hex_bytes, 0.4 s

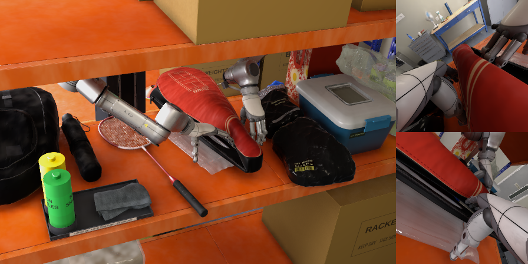R 92 1030 1437, 25 97 -2, 86 -21 47, 104, tips 9 -7 134, 26 136 123, 4 139 130, -15 137 121. L 234 1007 1518, -6 100 -3, -38 0 92, 100, tips 9 7 134, 24 -109 136, 7 -109 135, -11 -110 132. Base. Camera 1064, 3 55 83, 100 -5 0

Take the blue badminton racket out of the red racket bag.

80F8908098008008000008008008008008008008008008008008008008008008008008008000BF8008008008027F97F3800800800800800800800800800
